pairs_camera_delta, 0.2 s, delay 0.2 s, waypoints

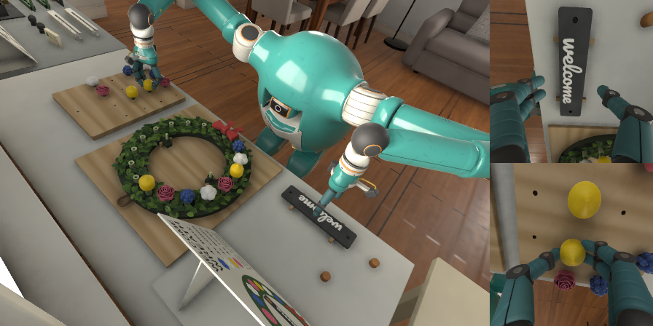R -355 -294 992, -16 66 73, -87 -44 21, 27, tips 0 -22 144, 12 22 146, -12 22 146. L 223 105 729, -16 65 74, -67 48 -56, 80, tips 0 49 146, 12 -48 147, -12 -48 147. Base. Camera 1413, 16 -66 -74

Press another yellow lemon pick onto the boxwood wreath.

R: position x=+12 y=-29 z=-53 rotation rx=+0.0 ry=+0.0 rz=+0.0 grip=-14 thumb thumb_x=+0 thumb_y=+29 thumb_z=-14 index index_x=+0 index_y=-22 index_z=-8 middle middle_x=+0 middle_y=-22 middle_z=-9 | L: position x=+0 y=+0 z=+0 grip=+1 thumb thumb_x=+0 thumb_y=+0 thumb_z=+0 index index_x=+0 index_y=+0 index_z=+0 middle middle_x=+0 middle_y=+0 middle_z=+0 | base forward=-1 left=+0 turn_left=+0.0
